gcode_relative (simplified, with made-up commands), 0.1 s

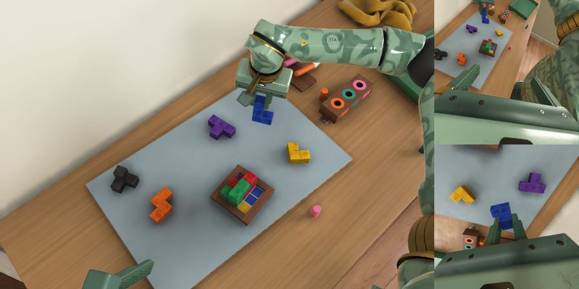R 495 -451 132, 6 -10 -99, 96 28 3, 24. L 357 20 347, -12 -73 -67, -99 7 11, 110. Base. Camera 266 57 848, 30 -42 -86, -83 -55 -2

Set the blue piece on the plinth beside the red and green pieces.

T1 G91 G1 X-3.6 Y5.5 Z1.9 A0.4 B-0.1 C-4.1 S21.8
